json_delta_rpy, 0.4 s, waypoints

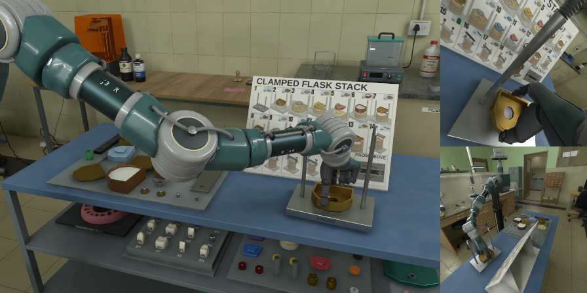R 385 -706 906, -1 1 -100, 96 -27 -1, 82, tips 16 1 125, 24 97 127, 5 98 126, -10 43 56, -22 42 51. Base. Camera -450 -696 1397, 86 29 -41, 31 -95 -2

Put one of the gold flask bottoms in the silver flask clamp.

{"arm": {"position": {"x": -0.1, "y": -0.3, "z": -3.2}, "rotation": {"roll": -0.1, "pitch": -0.1, "yaw": 0.0}, "grip": 0.70, "thumb": {"thumb_x": -0.2, "thumb_y": 36.0, "thumb_z": -3.0}, "index": {"index_x": -0.4, "index_y": -14.8, "index_z": 2.1}, "middle": {"middle_x": -0.5, "middle_y": -21.1, "middle_z": -1.1}, "ring": {"ring_x": -0.2, "ring_y": -0.2, "ring_z": -0.1}, "little": {"little_x": 0.5, "little_y": -0.4, "little_z": -0.1}}, "base": {"forward": -0.1, "left": 0.0, "turn_left": 0.0}}
